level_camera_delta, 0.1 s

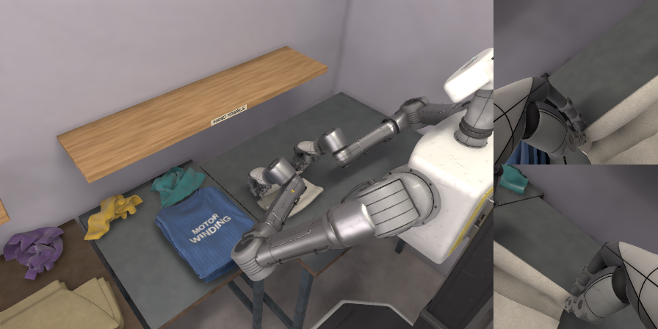R 220 1056 1146, -4 100 3, -67 -5 74, 0, tips 18 44 133, 18 59 134, 7 48 68, -11 47 60. L 58 1073 1026, 0 100 2, 61 2 -79, 0, tips 18 -46 133, 25 -61 136, 6 -58 135, -11 -53 132. Base. Camera 1139, 0 67 74, 100 0 0

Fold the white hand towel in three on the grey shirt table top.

R514503488505501504500t502519492i504481491m500500500r500500500 L509501487504500504500t501485494i498512495m500505498r500500500
